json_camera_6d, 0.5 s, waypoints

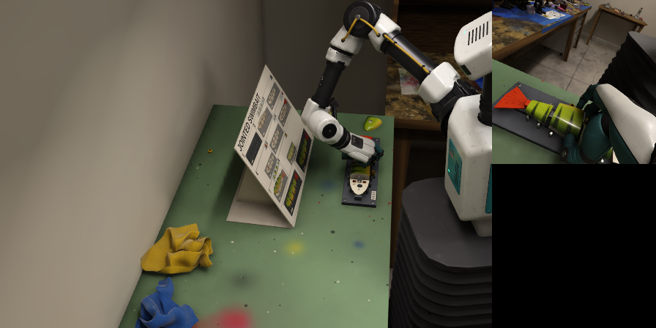R 348 -12 1883, 15 51 85, 98 5 -20, 29, tips 17 17 108, 16 78 108, 7 45 62, -10 43 56, -22 42 51. Base. Camera 1226, -5 -78 -63
{"arm": {"position": [0.348, -0.012, 1.883], "rotation": [0.147, -0.858, 0.492, 0.978, 0.053, -0.202], "gripper": 0.029, "thumb": [0.017, 0.017, 0.108], "index": [0.016, 0.078, 0.108], "middle": [0.007, 0.045, 0.062], "ring": [-0.010, 0.043, 0.056], "little": [-0.022, 0.042, 0.051]}, "base": [0.000, 0.000, 0.000]}

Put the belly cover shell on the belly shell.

{"arm": {"position": [0.348, -0.006, 1.888], "rotation": [0.149, -0.856, 0.495, 0.978, 0.054, -0.201], "gripper": 0.015, "thumb": [0.017, 0.029, 0.104], "index": [0.018, 0.065, 0.104], "middle": [0.007, 0.044, 0.063], "ring": [-0.010, 0.043, 0.056], "little": [-0.021, 0.041, 0.052]}, "base": [0.000, 0.000, 0.000]}
